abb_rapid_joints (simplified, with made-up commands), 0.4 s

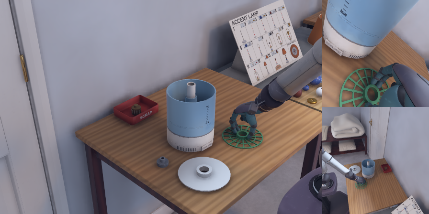R joints 2 7 -17 133 68 14 -82, 428 -72 20, 0 0 -100, 100 0 0, 39, tips 15 20 124, 24 74 125, 7 74 125, -10 40 66, -21 40 59. Torso joints 488. Base. Camera -273 967 867, 63 -59 -52, -69 -72 -2
MoveAbsJ [2.4,6.6,-17.4,132.6,68.1,14.5,-82.0], v10, fine, tool0;
g_MoveTo 39.0;
Set_thumb [15.2,20.1,123.9];
Set_index [23.7,74.2,125.1];
Set_middle [6.7,74.1,125.2];
Set_ring [-9.9,39.9,66.4];
Set_little [-21.1,39.6,59.1];
Set_torso [487.7];
Set_base [0.0,0.0,0.0];

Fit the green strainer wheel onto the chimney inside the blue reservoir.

MoveAbsJ [2.8,6.9,-17.0,132.7,69.9,14.4,-84.0], v10, fine, tool0;
g_MoveTo 21.4;
Set_thumb [16.1,31.6,122.1];
Set_index [22.8,68.5,124.3];
Set_middle [6.5,67.3,123.3];
Set_ring [-9.9,39.9,63.4];
Set_little [-21.1,39.6,57.1];
